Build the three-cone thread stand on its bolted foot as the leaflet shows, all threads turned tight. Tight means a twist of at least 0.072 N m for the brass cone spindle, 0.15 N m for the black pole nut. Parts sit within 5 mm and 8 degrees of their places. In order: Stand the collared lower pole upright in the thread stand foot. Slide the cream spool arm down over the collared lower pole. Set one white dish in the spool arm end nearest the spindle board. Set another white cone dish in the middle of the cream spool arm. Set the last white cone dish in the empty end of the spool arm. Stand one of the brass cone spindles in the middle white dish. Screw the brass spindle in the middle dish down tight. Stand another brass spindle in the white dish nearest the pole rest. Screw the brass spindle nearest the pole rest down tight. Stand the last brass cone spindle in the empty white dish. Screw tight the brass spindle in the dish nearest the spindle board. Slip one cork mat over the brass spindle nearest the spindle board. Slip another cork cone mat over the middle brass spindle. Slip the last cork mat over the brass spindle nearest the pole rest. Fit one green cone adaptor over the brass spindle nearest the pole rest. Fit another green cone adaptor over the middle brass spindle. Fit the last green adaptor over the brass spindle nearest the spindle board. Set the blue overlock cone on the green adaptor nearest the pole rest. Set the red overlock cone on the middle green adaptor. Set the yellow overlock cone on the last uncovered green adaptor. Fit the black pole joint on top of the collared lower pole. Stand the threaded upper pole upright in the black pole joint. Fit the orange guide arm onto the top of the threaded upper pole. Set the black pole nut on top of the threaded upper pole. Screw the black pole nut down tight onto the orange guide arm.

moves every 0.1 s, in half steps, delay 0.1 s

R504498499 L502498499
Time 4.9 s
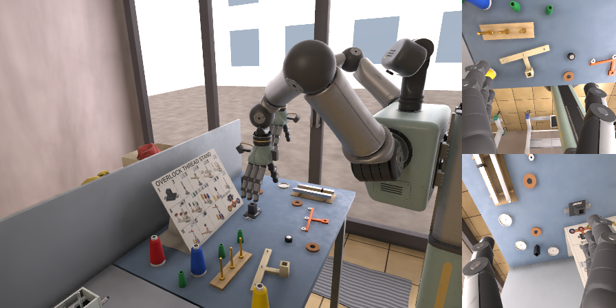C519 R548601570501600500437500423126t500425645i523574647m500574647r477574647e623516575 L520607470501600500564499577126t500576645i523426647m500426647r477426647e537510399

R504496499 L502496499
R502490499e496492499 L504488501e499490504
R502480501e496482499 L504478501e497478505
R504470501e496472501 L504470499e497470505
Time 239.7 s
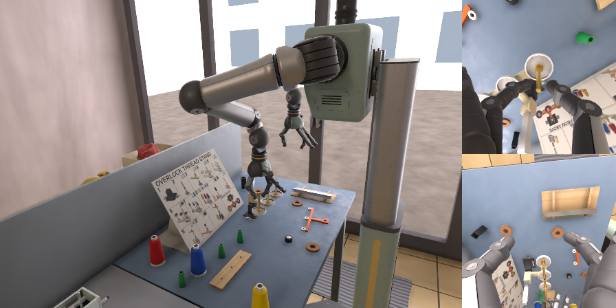C519 R569614599501600499585499448069t500456645i523603629m500543647r477600632e622512639 L521636517499600501405499469020t500520645i523401633m500482646r477400631e471532473

Lt500498500m500501500r500498498
L500498500t500494500m500505500
L501498502
L501498502500498500500t500494500i500496496m500505500
Lt500494500m500505500
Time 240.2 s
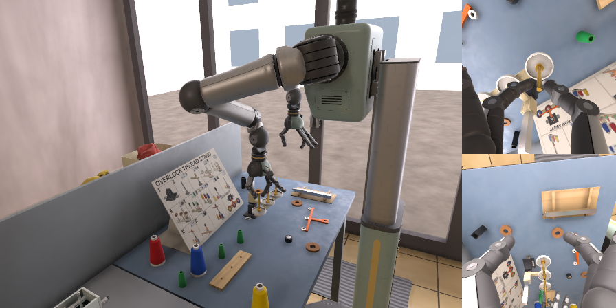C519 R569614599501600499585499448069t500456645i523603629m500543647r477600632e622512639 L521636517499600501405499469013t500516645i523402633m500485647r477400632e471532473

L501498497500500500500t500494500m500505500
L502498496500502500500t500499500m500505500
Lt500498499m500501500
L502500496500506500500t500494497i500497497m500507496r500498498
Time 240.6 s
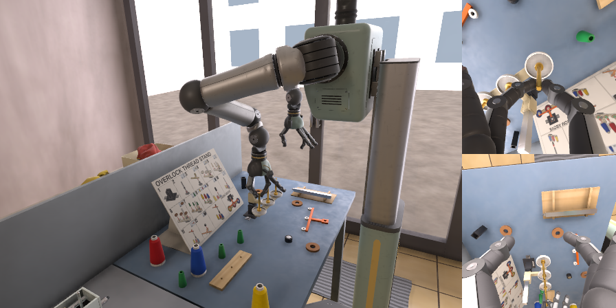C519 R569614599501600499585499448069t500456645i523603629m500543647r477600632e622512639 L521636517499600500405499468005t500512646i523402633m500489647r477400632e472532473

L501500497500542500500t500488495i500499500m500514493r500501501
L501500497500580500500t500485494i500503502m500518491r500504503e497478511
L502498496500598500500t500486494i500505504r500506505
L502498496498602501500i500506505r500507505
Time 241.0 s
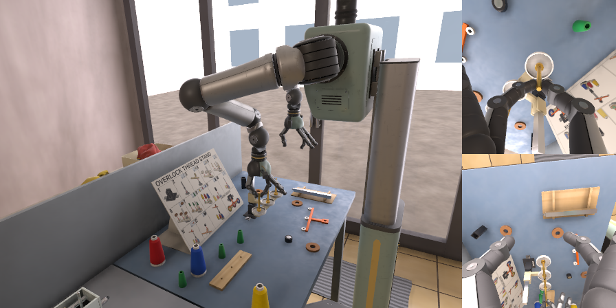C519 R569614599501600499585499448069t500456645i523603629m500543647r477600632e622512639 L521636517499600501400499499002t500510645i523403634m500491646r477402634e471530475

L502498496498602501500i500507505m500518491r500507505
L501498497498604501500i500505503e500474519
L500498496500602500500i500503502r500505503
L499498498500602500500i500504502
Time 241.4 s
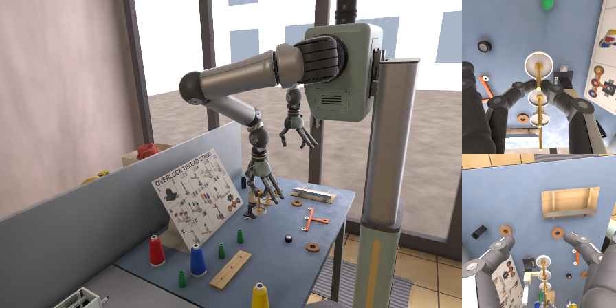C519 R569614599501600499585499448069t500456645i523603629m500543647r477600632e622512639 L521636517499600500427499569001t500510645i523411640m500491646r477410639e471525478

L499498498498602501500i500505503r500504502
L499498498499602503500t500488494r500504502e502488511
L501500497500602500500i500504502r500504502e500496500
L499500498500602500500r500504502
